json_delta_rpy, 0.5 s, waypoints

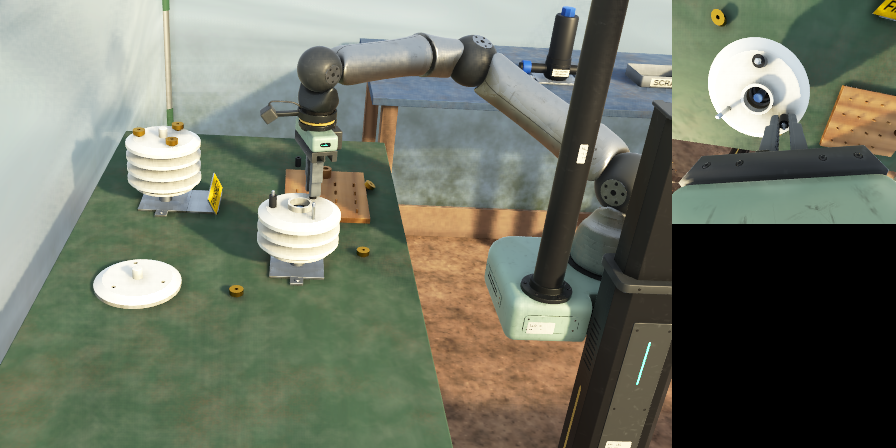R 83 566 143, 0 0 -100, 96 27 0, 13. Base. Camera -1235 608 774, 88 -6 -47, -3 -100 6

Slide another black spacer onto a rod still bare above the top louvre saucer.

{"arm": {"position": {"x": -0.1, "y": -0.1, "z": 0.2}, "rotation": {"roll": 0.1, "pitch": 0.1, "yaw": 0.7}, "grip": 0.23}, "base": {"forward": -0.5, "left": 0.0, "turn_left": 0.0}}
